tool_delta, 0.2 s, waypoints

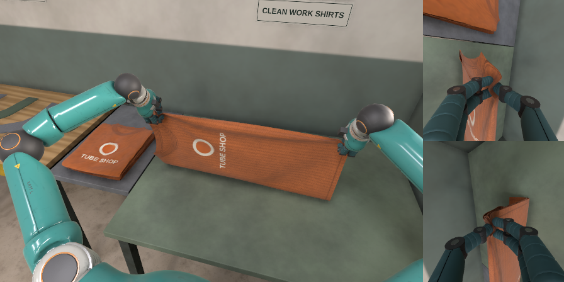R 409 508 662, 18 76 62, -21 64 -74, 0, tips 0 -9 145, 12 6 146, -12 5 146. L -187 509 834, 18 76 62, 20 -65 73, 0, tips 0 6 145, 12 -8 146, -12 -7 145. Base. Camera 787, 0 60 80, 100 0 0

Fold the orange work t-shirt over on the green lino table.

R501496504500500500500t500529480i500478487m500476486 L499505503500500500500t500469479i500525487m500523487 B494500500
